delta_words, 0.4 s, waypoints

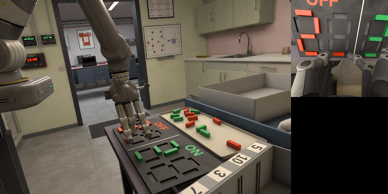R -93 270 644, 2 100 -3, 36 -3 -93, 46, tips 0 -35 176, 30 123 158, 0 34 178, -30 120 161. Camera 337, -3 24 97, 99 11 0

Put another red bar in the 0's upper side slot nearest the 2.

R right 142 up 4 away 38 tipaway 1 cw 4 tipright 3 open 1t500499500i500502498m500501500r500505496
